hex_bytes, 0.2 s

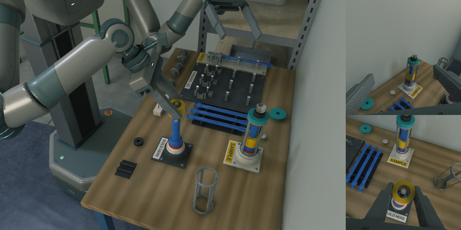R 16 584 610, 56 83 -8, -15 0 -99, 44. L 211 484 838, 31 35 -89, -89 -23 -40, 128. Camera 787, 0 71 71, 100 -1 0

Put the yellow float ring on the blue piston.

7B680287D800800800B448007FF7FF800800800000
